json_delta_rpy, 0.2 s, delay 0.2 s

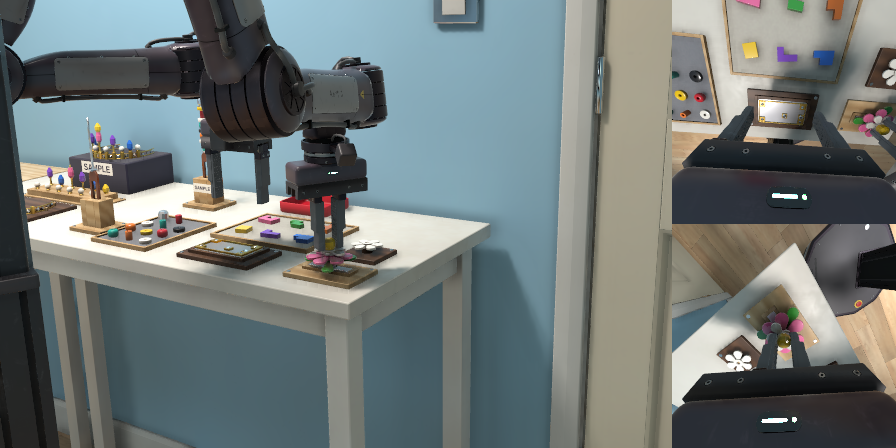R 375 36 55, 0 1 -100, -100 10 0, 18. L 321 231 99, 0 0 -100, 44 -90 0, 86. Base. Camera -215 -1021 410, 48 84 -26, 86 -50 -3

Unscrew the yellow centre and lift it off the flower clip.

{"right": {"position": {"x": -0.1, "y": 0.6, "z": 0.8}, "rotation": {"roll": -0.1, "pitch": 0.2, "yaw": 24.8}, "grip": 0.00}}
